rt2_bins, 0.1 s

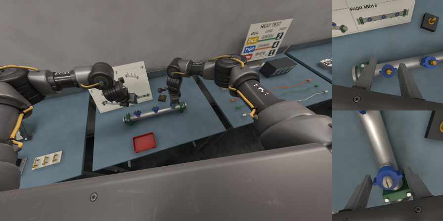R 576 -120 107, 0 0 -100, 100 5 0, 59. L 558 138 198, 41 -11 -90, -24 -97 0, 38. Base. Head -8 57. Camera 120 -10 736, 54 -8 -84, -14 -99 0

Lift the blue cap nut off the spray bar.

0 128 128 128 128 128 86 119 128 128 128 128 128 128 166 128 128 128 128 128
